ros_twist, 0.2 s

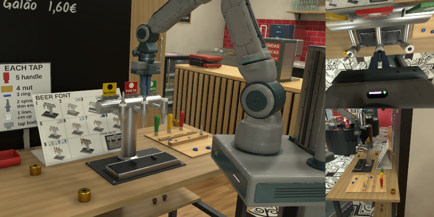R 397 -324 318, 0 0 -100, -86 -51 0, 10. Base. Camera 531 971 581, -15 -96 -24, -99 14 6

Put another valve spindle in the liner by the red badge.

twist: {linear: {x: 0.000, y: -0.002, z: -0.028}, angular: {x: 0.00, y: 0.00, z: 0.00}}
gripper: {position: 0.000}
cmd_vel: {linear: {x: 0.000, y: 0.000}, angular: {z: 0.00}}
